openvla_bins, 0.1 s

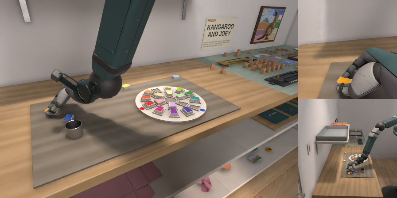R -293 29 540, -75 64 16, -24 -50 83, 7, tips 15 31 125, 16 62 126, 6 44 71. Base. Camera 318, 4 -88 -48

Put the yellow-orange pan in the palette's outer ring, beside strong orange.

128 128 128 128 128 128 0 128 128 128 128 128 128 128 128 127 128 128 128
